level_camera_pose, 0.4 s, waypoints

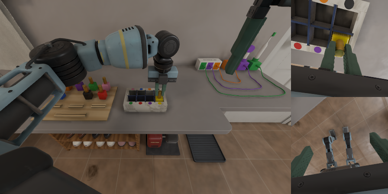R 195 79 142, 0 100 0, 93 0 -36, 110. L 65 319 383, 0 100 1, 100 0 -1, 17. Base. Camera 407, 0 67 74, 100 0 0
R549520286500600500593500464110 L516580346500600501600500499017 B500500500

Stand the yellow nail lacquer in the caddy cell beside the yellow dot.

L516580346500600501600500499032
